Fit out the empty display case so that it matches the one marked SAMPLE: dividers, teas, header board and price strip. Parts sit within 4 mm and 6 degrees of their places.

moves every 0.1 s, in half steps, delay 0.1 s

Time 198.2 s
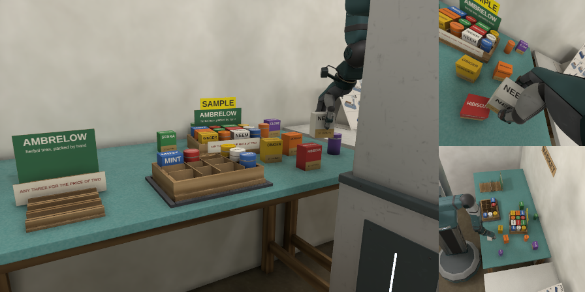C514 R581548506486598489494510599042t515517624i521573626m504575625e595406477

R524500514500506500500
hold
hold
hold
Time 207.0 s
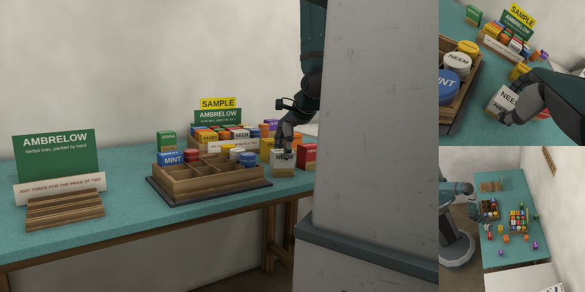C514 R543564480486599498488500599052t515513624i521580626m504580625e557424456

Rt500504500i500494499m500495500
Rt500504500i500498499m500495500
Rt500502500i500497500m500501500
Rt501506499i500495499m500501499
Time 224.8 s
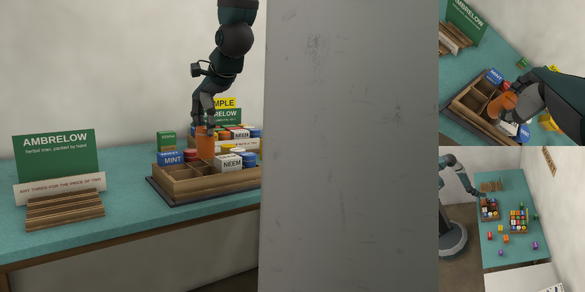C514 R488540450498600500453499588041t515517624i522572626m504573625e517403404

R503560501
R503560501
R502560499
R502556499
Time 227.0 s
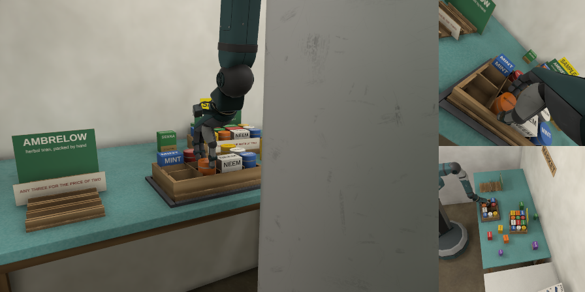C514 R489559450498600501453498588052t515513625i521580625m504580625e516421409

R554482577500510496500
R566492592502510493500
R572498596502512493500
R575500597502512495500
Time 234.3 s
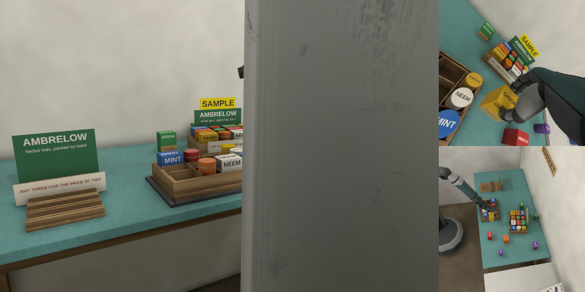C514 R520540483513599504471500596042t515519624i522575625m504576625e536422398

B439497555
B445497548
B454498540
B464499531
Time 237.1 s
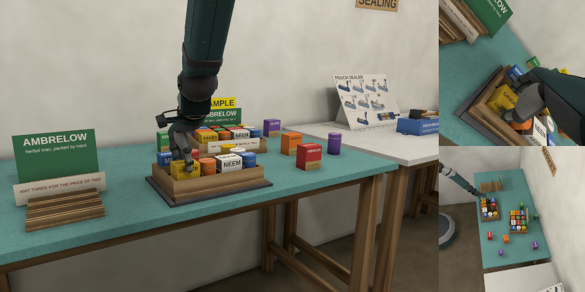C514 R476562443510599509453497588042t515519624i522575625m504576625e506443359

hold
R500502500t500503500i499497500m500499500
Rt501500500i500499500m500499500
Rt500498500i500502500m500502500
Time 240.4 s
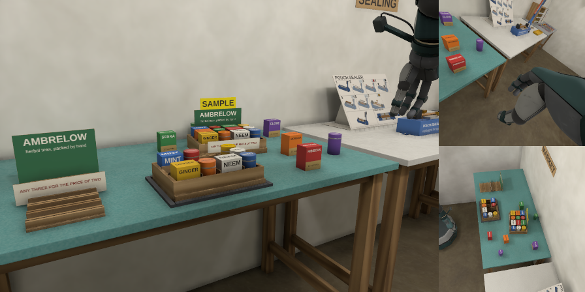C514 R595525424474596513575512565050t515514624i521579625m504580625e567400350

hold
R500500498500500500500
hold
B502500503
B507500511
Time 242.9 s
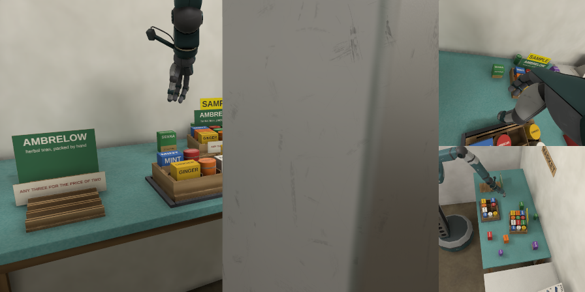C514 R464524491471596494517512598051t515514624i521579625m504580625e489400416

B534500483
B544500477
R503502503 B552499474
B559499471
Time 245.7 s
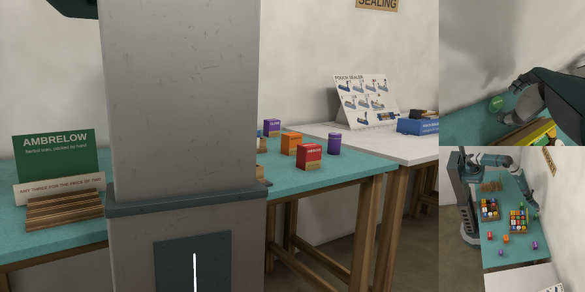C514 R471534587471596501544512589056t515511624i521582625m504583625e475408507

R500588531
R500586531
R501580530
R500568518
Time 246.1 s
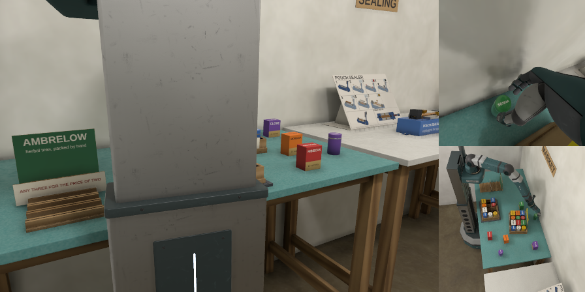C514 R471552594471596501543513590056t515511624i521582625m504583625e475428510

R502552505
R502536501
R502524501
R500512500
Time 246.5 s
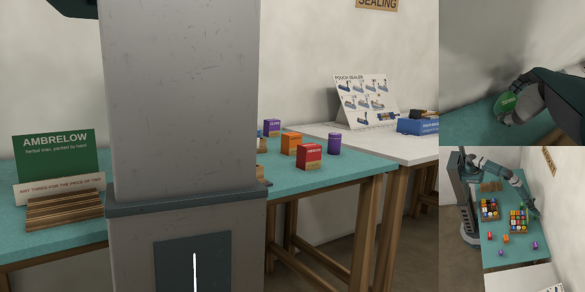C514 R471562595471596501543512590057t515511624i521582625m504583625e475442510

R501506498
hold
hold
R500476500
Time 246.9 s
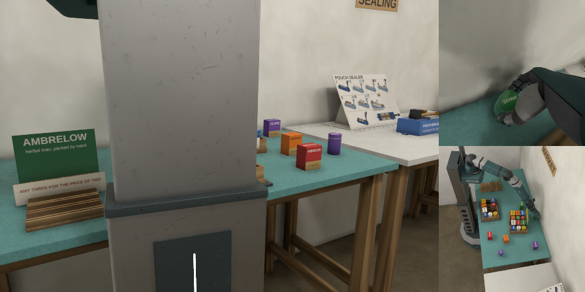C514 R471564595471596501543512590057t515511624i521582625m504583625e475444510

R500454500
R500448500
R500460500
R500478500
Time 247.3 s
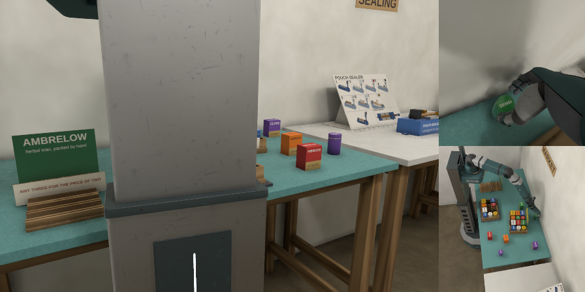C514 R471555595471596502543512590057t515511624i521582625m504583625e475436510

hold
hold
hold
R500522500
R500544500502502501500
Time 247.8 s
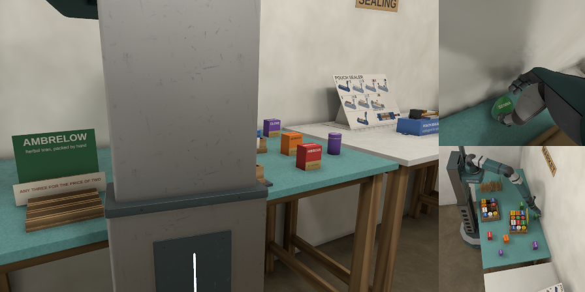C514 R471554595471596501543512590057t515511624i521582625m504583625e475433510

R500552500
R500540500
R501522498
hold
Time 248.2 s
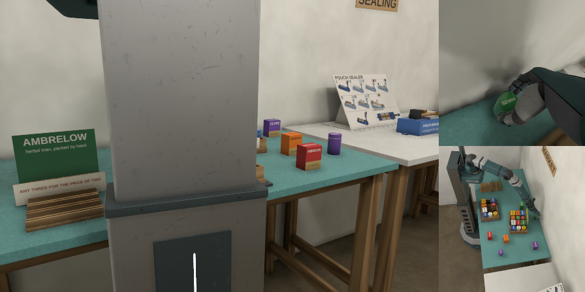C514 R471563595470595502544512589057t515511624i521582625m504583625e475443510

hold
R500500500
R500496500
R500478500
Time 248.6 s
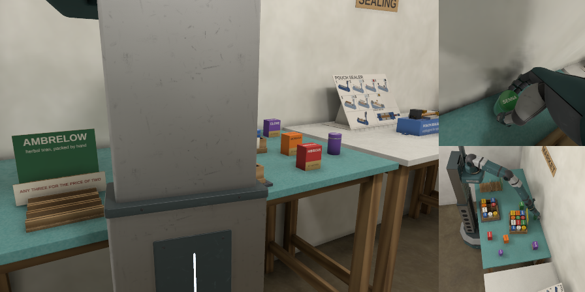C514 R471564595470595502544511589057t515511624i521582625m504583625e475444510

R500458500
R500452500
R500460500
R500478500
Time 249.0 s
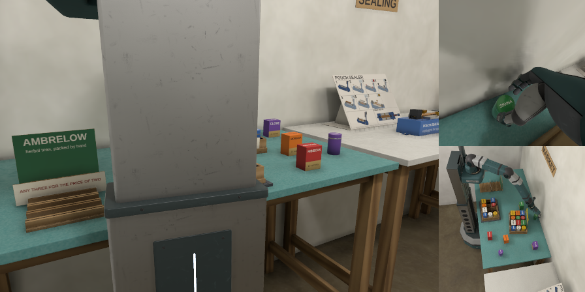C514 R471556595470595503544511589057t515511624i521582625m504583625e475436510

hold
hold
R500522500498498499500
R498544499499496497500
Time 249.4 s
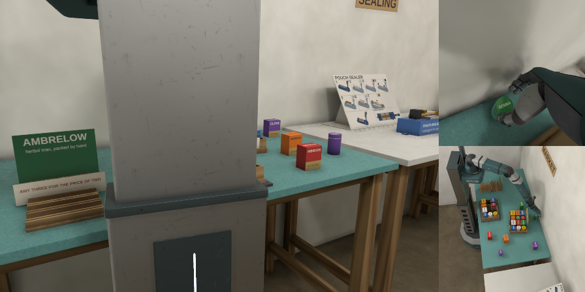C514 R471554595470595502544511589057t515511624i521582625m504583625e475433510

R498550499
R499538502
R502522501500500500500
hold
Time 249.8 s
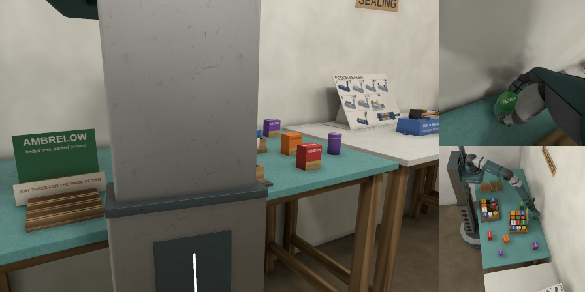C514 R471563595471596501542512590057t515511624i521582625m504583625e475443510

hold
hold
R500476500
R498456499
R500450500
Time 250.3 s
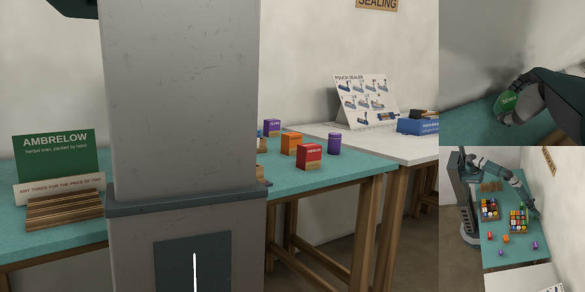C514 R471562595471596501542512590057t515511624i521582625m504583625e475442510

R501462498
R500478500
hold
R498498499
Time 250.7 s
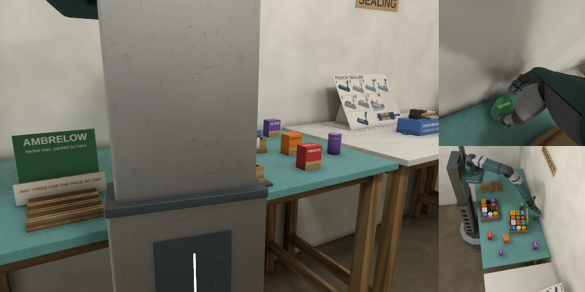C514 R471554595471596501542511590057t515511624i521582625m504583625e475434510

hold
hold
R502520501499502502500
R502538501501504503500
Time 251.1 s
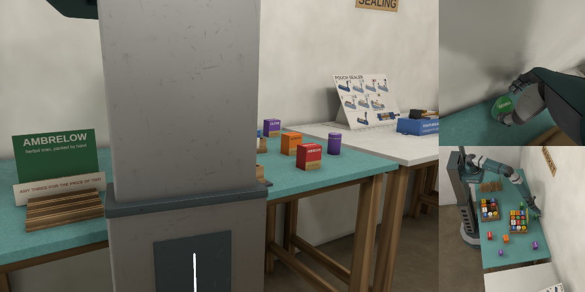C514 R471554595471596501542512590057t515511624i521582625m504583625e475433510

R500542500
R499534502502502501500
R500524500
R501518498
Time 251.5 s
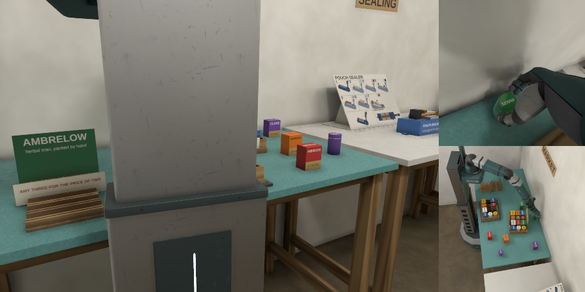C514 R471561595470595502544512589057t515511624i521582625m504583625e475441510

hold
R500504500
hold
R500500500
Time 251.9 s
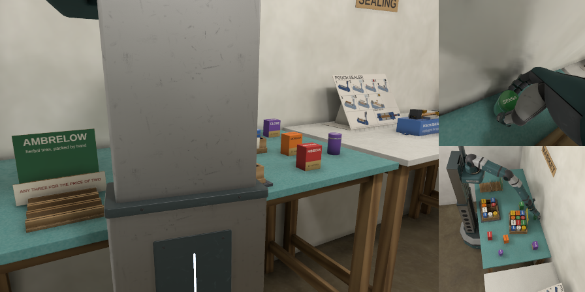C514 R471564595470595502544512589057t515511624i521582625m504583625e475444510

R500496500
R500476500
R500456500
R500452500
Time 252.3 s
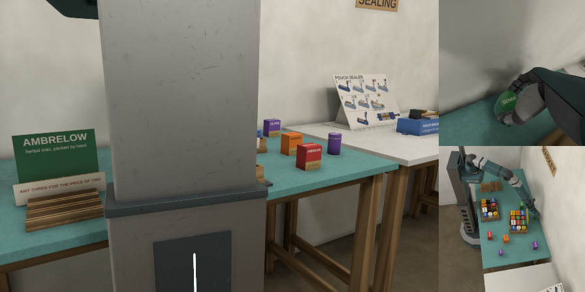C514 R471562595470595502544512589057t515511624i521582625m504583625e475442510

R501462498
R500478500
hold
hold
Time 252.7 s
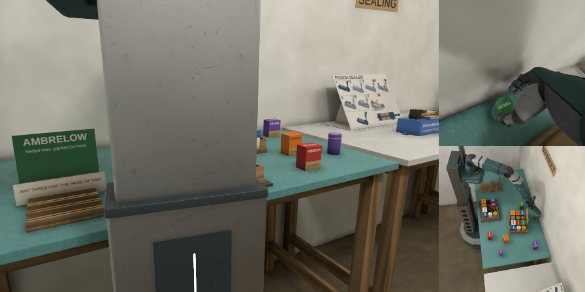C514 R471554595470595503544511589057t515511624i521582625m504583625e475434510

hold
R500518500498498499500
R500536500497494496500
R498542499
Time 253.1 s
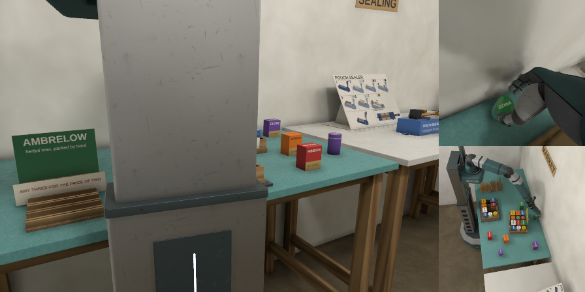C514 R471556595471596501543512589057t515511624i521582625m504583625e475435510

R499534502
R500524500
R501518498
hold
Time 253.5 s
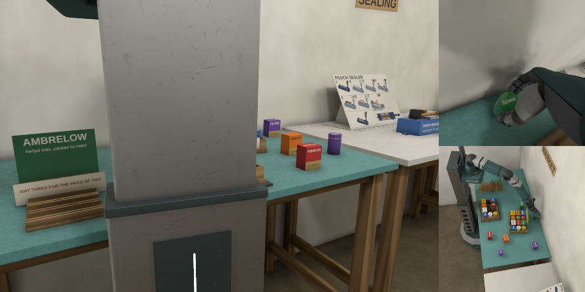C514 R471563595472596500542512590057t515511624i521582625m504583625e475443510

hold
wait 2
Rt501511500i500489500m500489500
Rt501505500i500498500m500499500
Rt500504500i500497500m500497500
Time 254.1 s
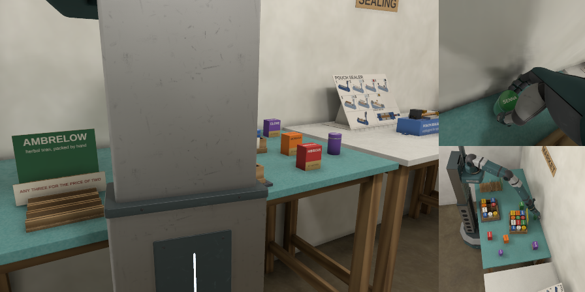C514 R471564595471596501542512590052t515513624i521580626m504580625e475444510

R500500500t500503500i500495500m500495500
Ri500494500m500495500
Rt500504500i500495500m500495500
Ri499499499m500500499
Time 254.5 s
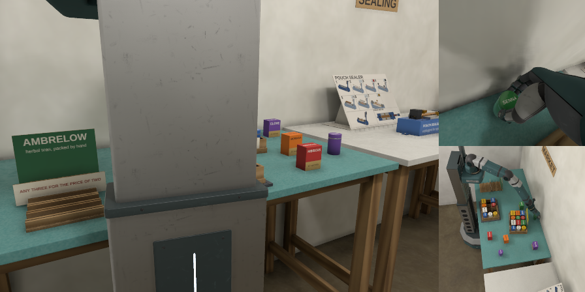C514 R471564595471596501542512590043t515517624i522574626m504575626e475444510

Rt500508499i499497499m500499499
R501486498i500496499
R504460497t501508499i500494500m500497500
R513426488500502500500i500494499
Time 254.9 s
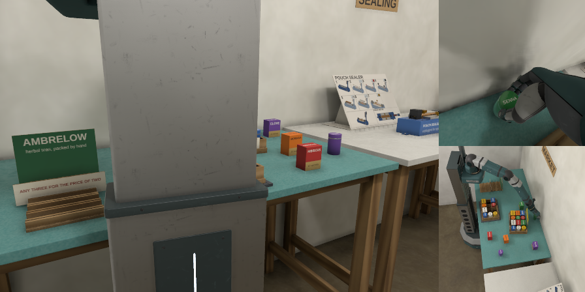C514 R471563595471596500542512590042t515518624i521574625m504575625e475443510

R524400474500504500500
R534386464500506500500t500508499
R539380459500508500500
R541380460497508501500
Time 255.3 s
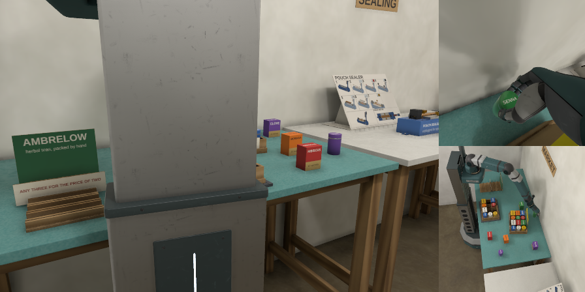C514 R476544591472596502544511589041t515518624i521574625m504575626e477421509

R539382459497508501500
R544386453498508499500
R551394443498510499500
R561422425497514501500
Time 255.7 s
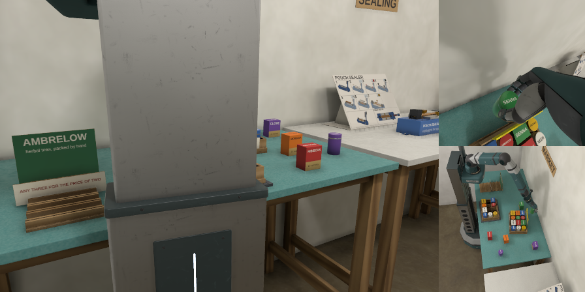C514 R484520582472596504550511586041t515518624i521574625m504575626e481396502

R569466409497516501500
R571506397498518499500
R568530393498518499500
R563540390498518499500
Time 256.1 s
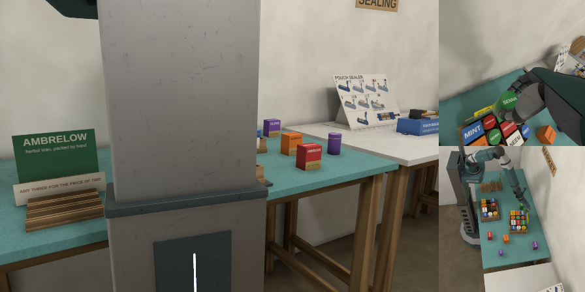C514 R497510564472596507559512580041t515518624i521574625m504575626e487382492

R557544388500520500500
R552546385500520500500
R547546382498520499500
R541546380498520499500
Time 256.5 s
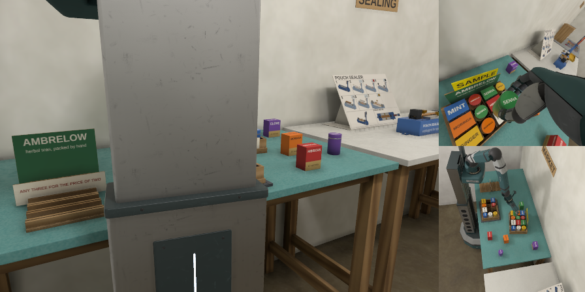C514 R509519541473596511570511571041t515518624i521574625m504575626e496382489

R533546378498520499500
R524548378498522499500
R516548376500522500500
R511546382500522500500
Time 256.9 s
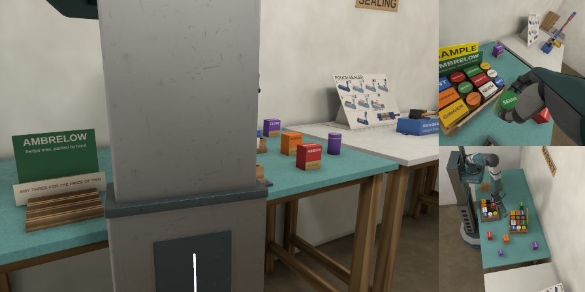C514 R516529516475596514579512560041t515518624i521574625m504575626e508388488

R506542395498520499500
R503534414497516501500
R502524438498512499500
R501514462500508500500
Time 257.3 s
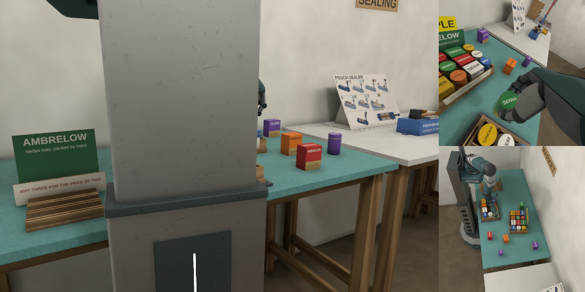C514 R517538494477596517587512548041t515518624i521574625m504575626e520400487

hold
hold
hold
B499500503
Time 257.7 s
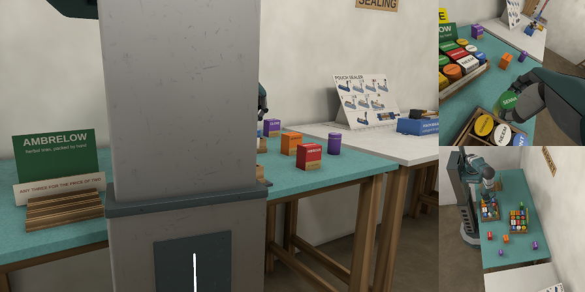C514 R517540490478596518589512545041t515518624i521574625m504575626e523403486

B495500512
B489500525
B482499539
R499498497 B477499551
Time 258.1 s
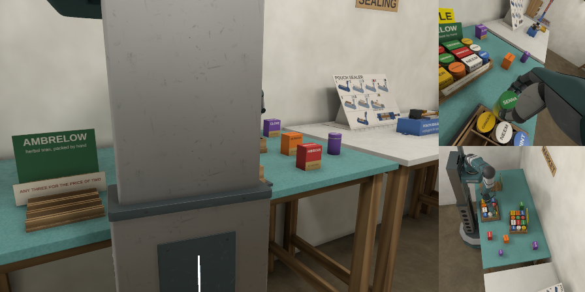C514 R514540489477596517586512549041t515518624i521574625m504575626e522403485

B473499560
B470498568
B467498575
R498500499 B465497578
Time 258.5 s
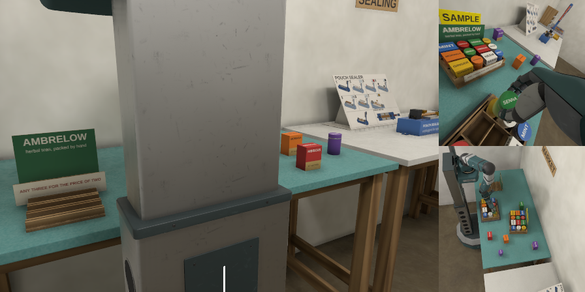C514 R503540484474596512576512564041t515518624i521574625m504575626e512403482

B465497578
B466497577
B468498570
B471498564
